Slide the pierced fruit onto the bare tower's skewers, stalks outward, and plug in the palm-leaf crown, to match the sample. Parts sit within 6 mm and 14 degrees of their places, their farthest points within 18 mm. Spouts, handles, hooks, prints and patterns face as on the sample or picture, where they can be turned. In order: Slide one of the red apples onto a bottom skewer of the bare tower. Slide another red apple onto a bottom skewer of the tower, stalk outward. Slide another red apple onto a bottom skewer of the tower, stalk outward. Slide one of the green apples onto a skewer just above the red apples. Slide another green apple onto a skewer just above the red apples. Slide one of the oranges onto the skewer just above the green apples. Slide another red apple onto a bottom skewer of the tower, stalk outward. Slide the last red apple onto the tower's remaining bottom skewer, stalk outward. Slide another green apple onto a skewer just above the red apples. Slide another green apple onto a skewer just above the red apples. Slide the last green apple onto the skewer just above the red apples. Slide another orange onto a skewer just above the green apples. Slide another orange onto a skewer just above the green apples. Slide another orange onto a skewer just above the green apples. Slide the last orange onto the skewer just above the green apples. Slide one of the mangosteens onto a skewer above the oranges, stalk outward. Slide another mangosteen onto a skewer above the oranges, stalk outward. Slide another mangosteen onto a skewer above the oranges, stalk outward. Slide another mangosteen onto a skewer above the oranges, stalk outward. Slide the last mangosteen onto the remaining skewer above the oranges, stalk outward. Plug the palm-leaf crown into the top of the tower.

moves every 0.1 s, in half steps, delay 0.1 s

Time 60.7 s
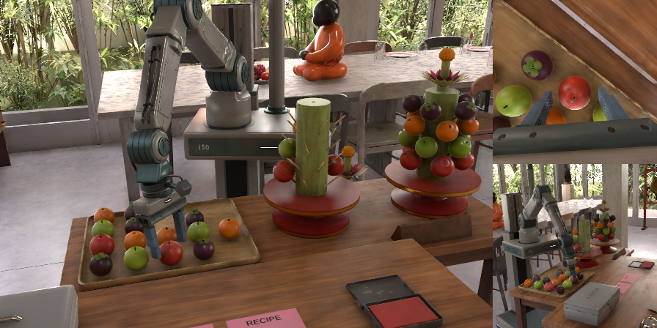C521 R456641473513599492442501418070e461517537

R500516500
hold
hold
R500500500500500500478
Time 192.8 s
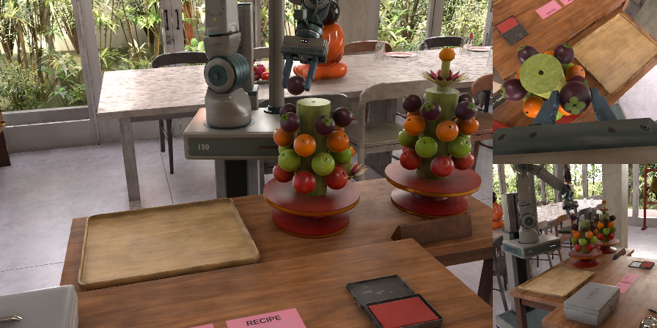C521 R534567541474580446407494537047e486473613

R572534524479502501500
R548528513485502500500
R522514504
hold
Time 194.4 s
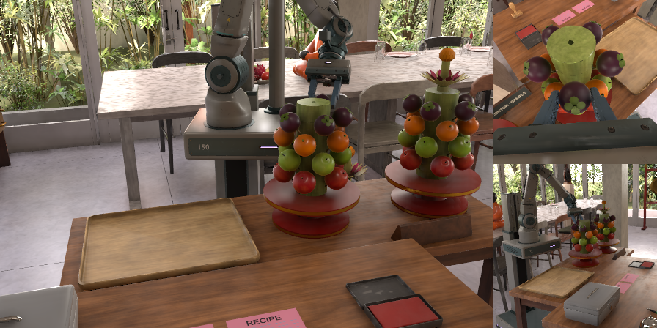C521 R548580541474571434407500537047e506475606

R492520483
R497506495
R500500500
hold
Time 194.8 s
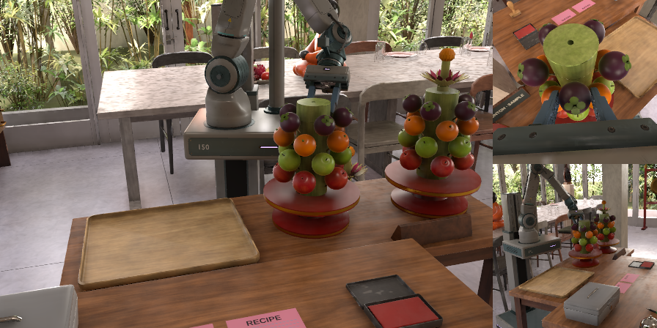C521 R546583539474571434407500537047e508476605

hold
R498500499500500500517
hold
hold
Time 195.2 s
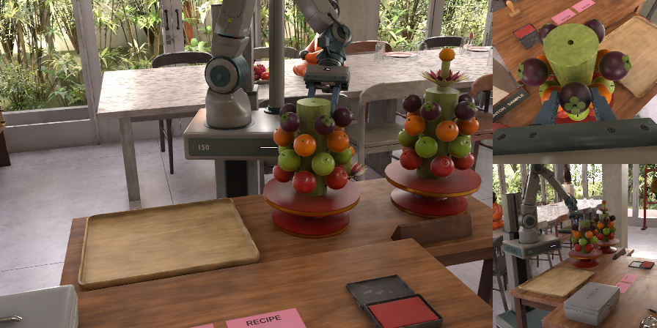C521 R546583539474571435407500537052e508476605

hold
R501496502
R506482516
R514470531502500499500
R523472544512498495500
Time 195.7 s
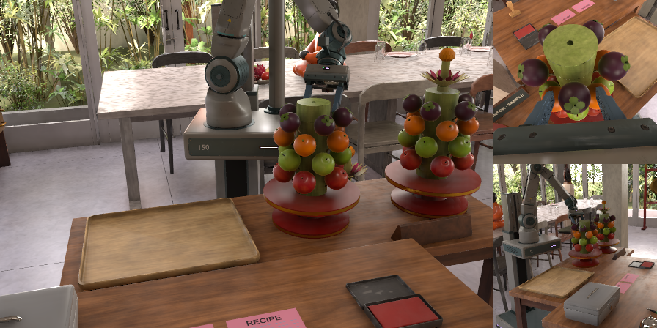C521 R547581539474571435407500537064e507476606

R531488546522498494500
R535512540531496492500
R541534534536496489500
R542550528539496488500
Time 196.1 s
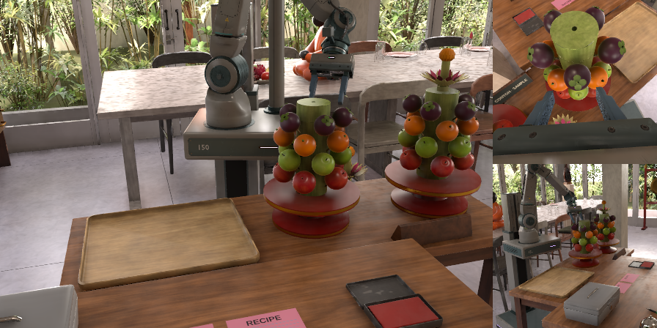C521 R552579548478580444407499536064e503475608

R545560527539496488500
R547566527539496486500
R546568529539496486500
R542568528540494484500
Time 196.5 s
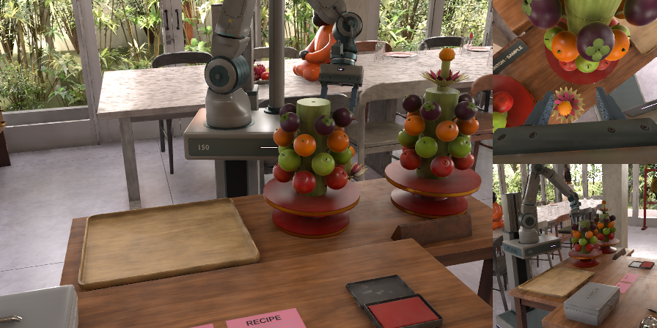C521 R561590554486593467406498533064e510477603

R538568527537494485500
R531568523535496485500
R523564521530498487500
R511540511521498491500
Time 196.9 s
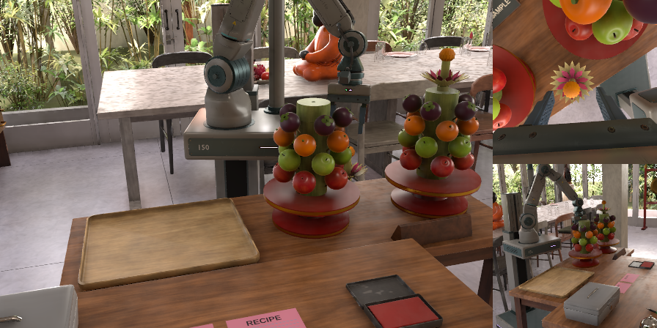C521 R569604560497600492404499529064e518481594

R503516505
hold
hold
hold
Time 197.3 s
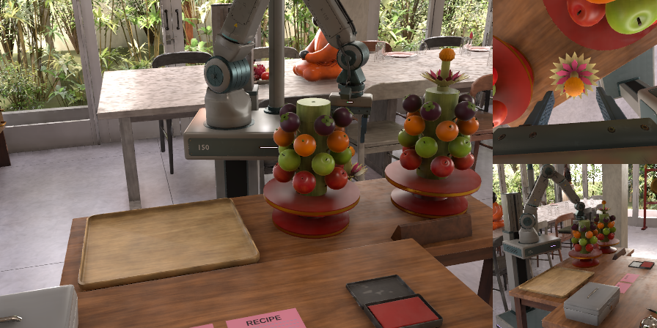C521 R571609561501600501404501528064e520483589

R499518502
R501538502
R501550502499500502500
R499546502
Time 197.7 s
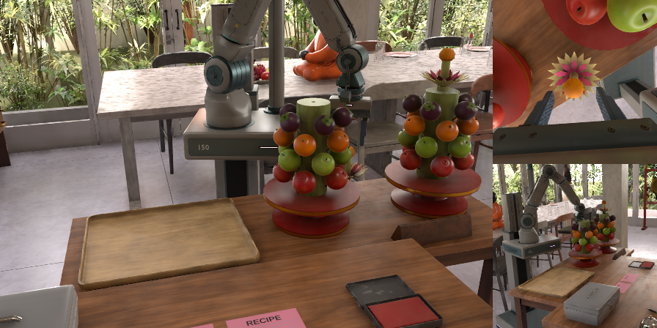C521 R571613561501600501404500528064e522484587

R499536502
R500526500
R500516500
hold
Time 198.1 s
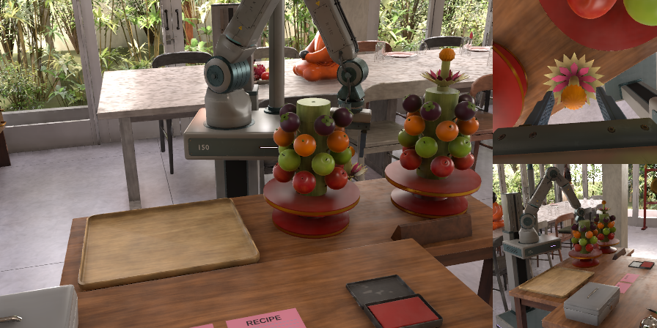C521 R571621562500600501404500529064e528488585

hold
hold
R500500500500500500462
hold
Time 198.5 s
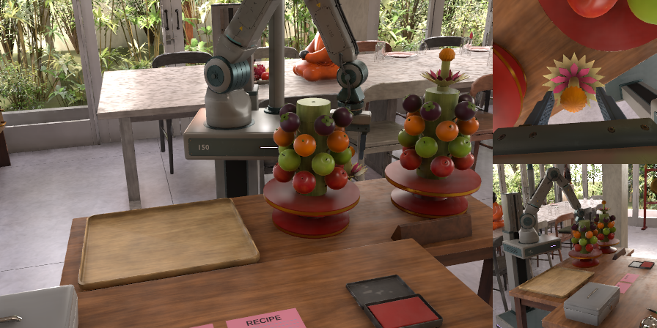C521 R571621562500600501404500528062e528488584

hold
hold
R500490500
R500472500
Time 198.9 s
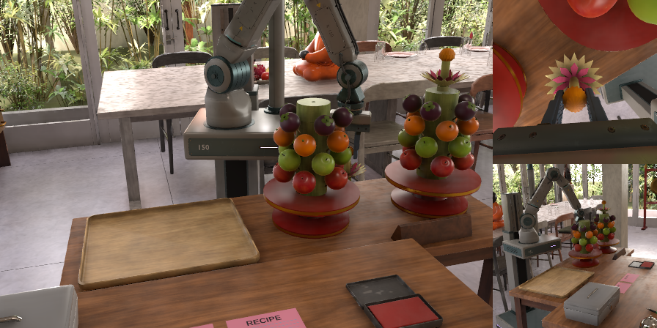C521 R571621562500600501404500529032e528488584

R500452500
R498436499
R496422501
R492406506504502501500
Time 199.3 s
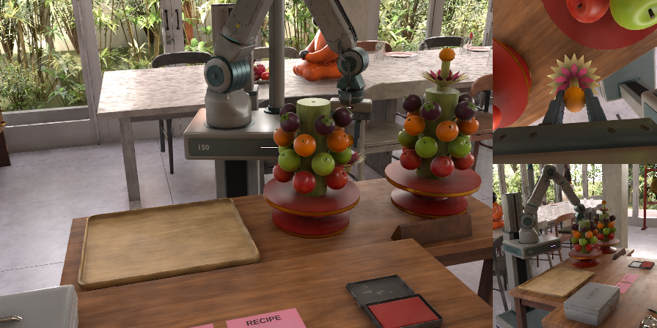C521 R571611561500600501404500528029e523484588

R485394510506502500500
R476388512510502501500
R471388509510502501500
R470388502512502501500
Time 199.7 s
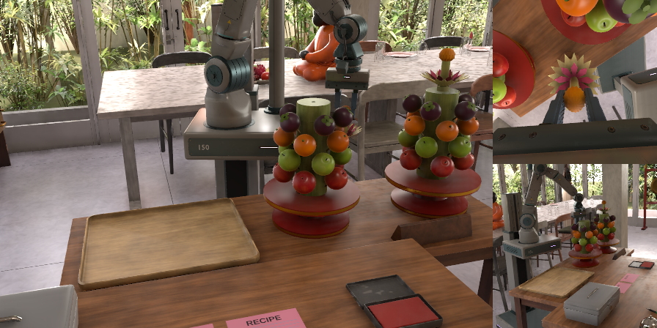C521 R568589563500600505404499529029e509478596

R469390494510500501500
R467392485510500503500
R464394472
R461398459504502501500
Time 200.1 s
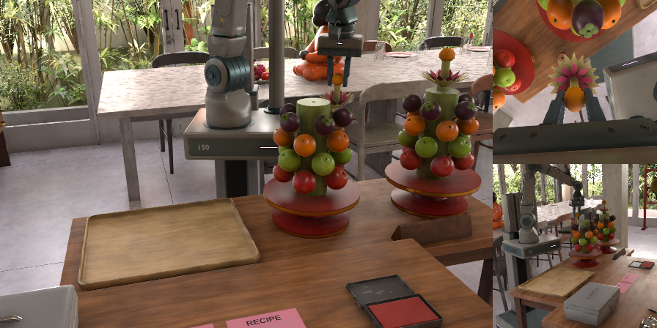C521 R561567561500599512405496530028e498474604

R458406447500500500500
R455416436498500499500
R454426425496498501500
R453438413492498500500
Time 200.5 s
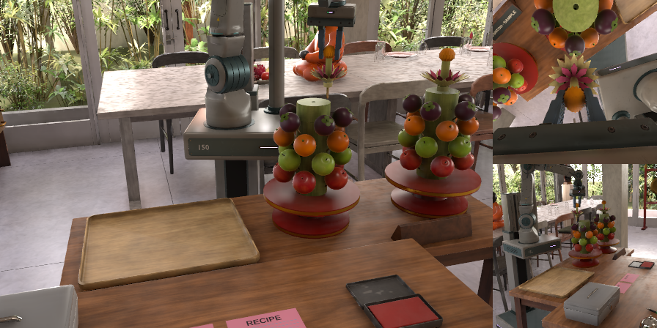C521 R553548550500599511405497530028e493473607

R455454407490498499500
R455470405488500499500
R461486415489500501500
R471500430492498500500
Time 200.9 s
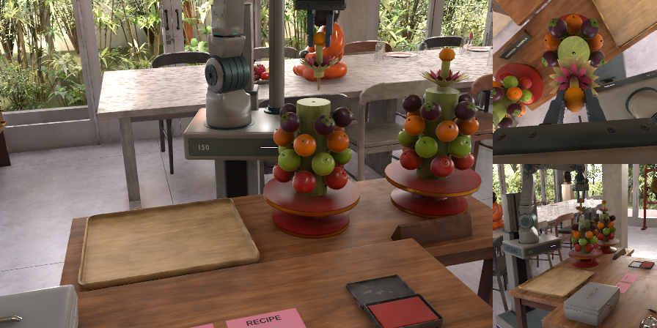C521 R545540534501600505404499529028e494474603

R483508454494498500500
R492506477
hold
hold
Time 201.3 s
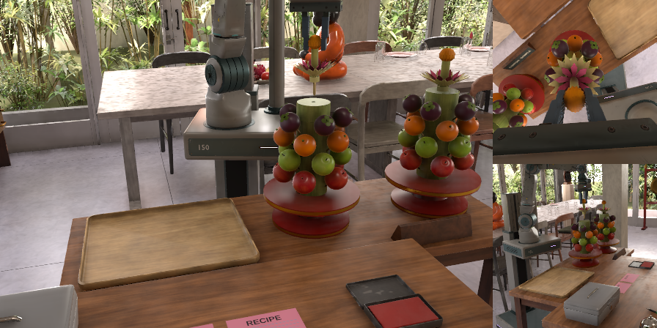C521 R541541523501600501404500528028e495475599

hold
R501514502499500502497
R503530503
R503540503501500502500
R500540500501500502497
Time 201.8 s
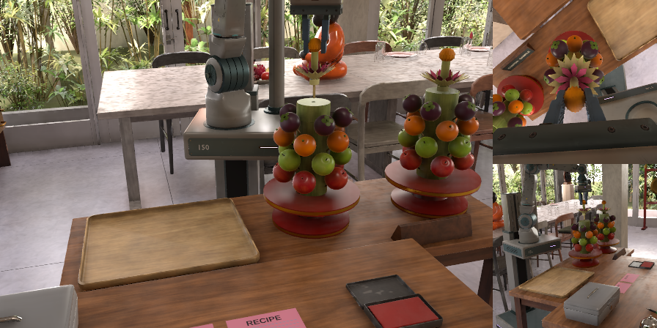C521 R541543523500600501404500528028e496475598

R499538502
R500540500500500500497
R500544500
R500540500500500500497
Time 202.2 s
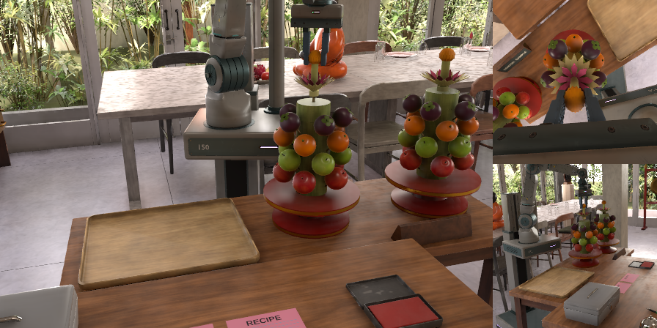C521 R541550524499600501404499528028e496475597

R500522500
R500502500
R500498500502500501497
R498498499500502500497
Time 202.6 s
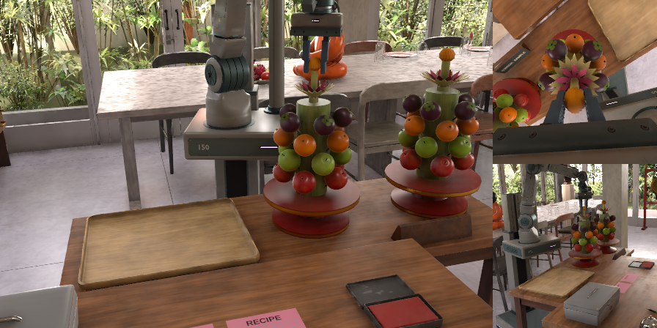C521 R541554524499600501404499528027e497475597

hold
R498498499500500500497
hold
hold
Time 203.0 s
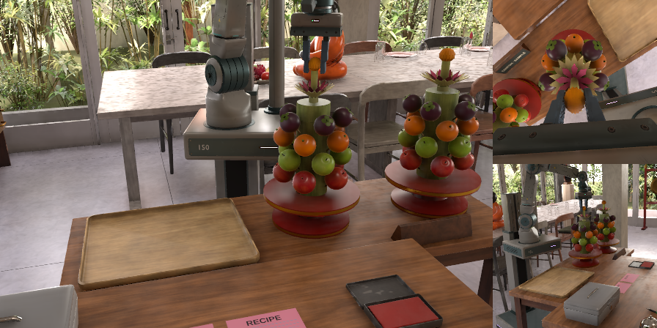C521 R541554523499600501404499529027e497475597

R500498500500500500540
R500498500500500500540
R500498500500500500539
hold
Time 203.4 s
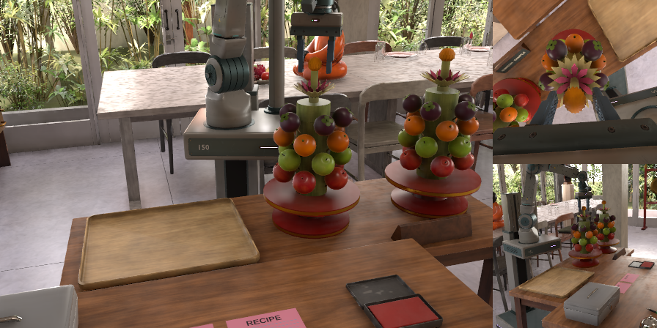C521 R541553523499600501404499528067e497475597

hold
hold
hold
hold
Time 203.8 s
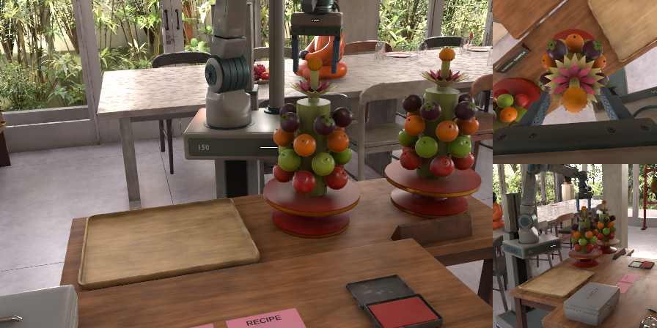C521 R541553523499600501404499528077e497475597

R499488502
R499464502
R496440499
R492422498
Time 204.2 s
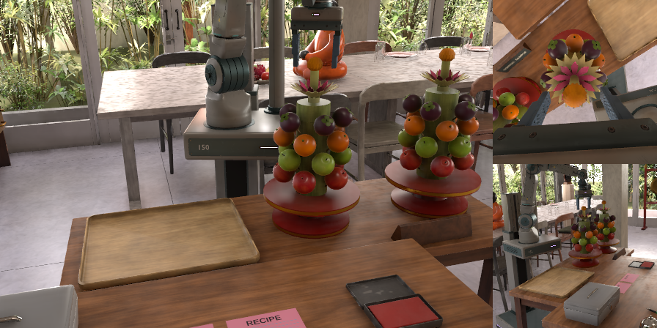C521 R541549524499600501404499528077e496475598

R472422495
R443432489
R416450481
R402470478
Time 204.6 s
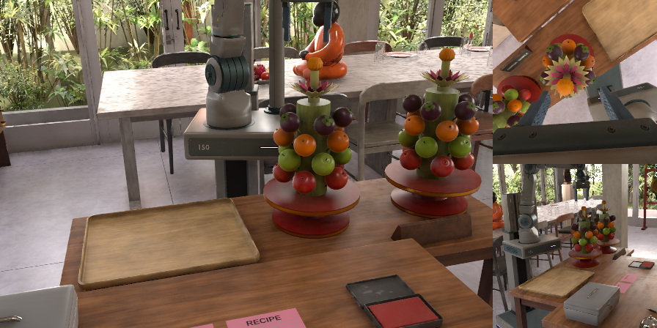C521 R533534522499600501404499528077e494474600

R404486478
R416496481
R443498487
R472500495
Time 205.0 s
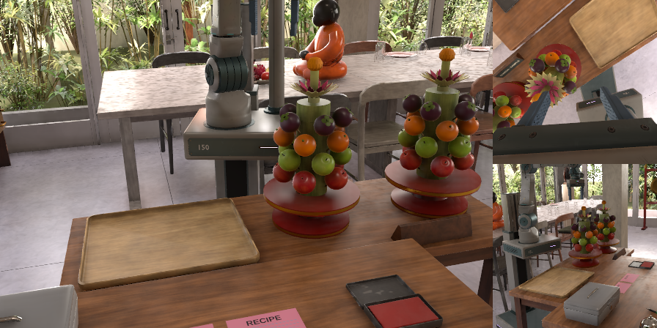C521 R515531517499600501404499528077e490474602

hold
hold
hold
hold
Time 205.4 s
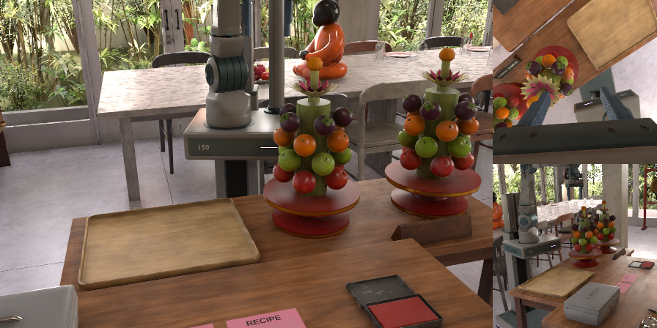C521 R513531517499600501404499528077e490474602

hold
hold
hold
hold
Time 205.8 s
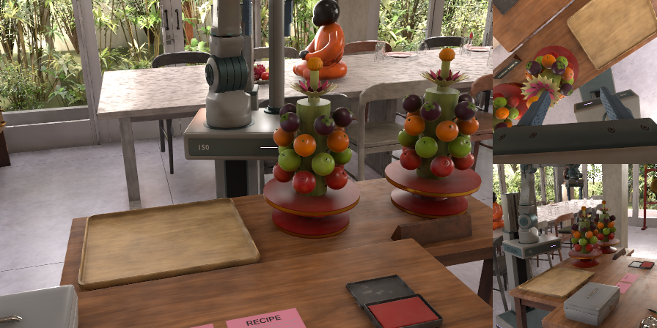C521 R513531517499600501404499528077e490474602

hold
hold
hold
hold
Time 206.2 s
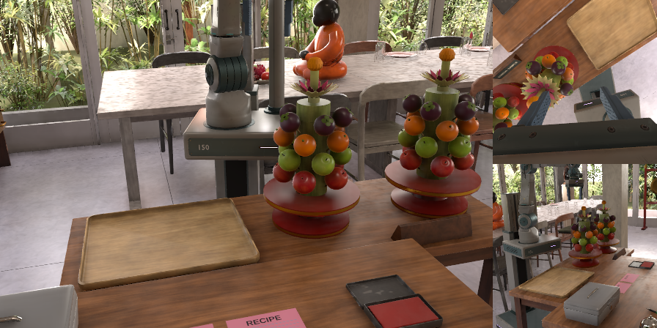C521 R513531517499600501404499528077e490474602

done
